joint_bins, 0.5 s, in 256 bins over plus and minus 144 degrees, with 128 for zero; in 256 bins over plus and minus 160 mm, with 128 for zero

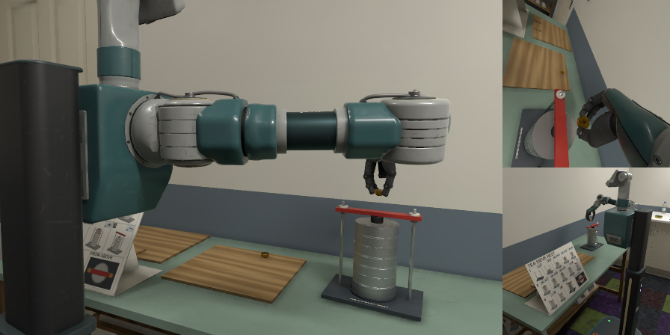R joints 93 68 -85 75 120 -75 -57, 564 -360 279, 2 2 -100, 49 87 2, 18, tips 15 28 125, 24 62 126, 6 61 125, -10 43 56, -22 41 51. Torso joints 717. Base. Camera -368 -553 416, 84 53 -10, 53 -85 2

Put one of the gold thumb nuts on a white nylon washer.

127 126 130 114 130 116 111 9 128 128 128 128 128 128 128 128 128 128 128 128 128 128 128 128 128 128 128
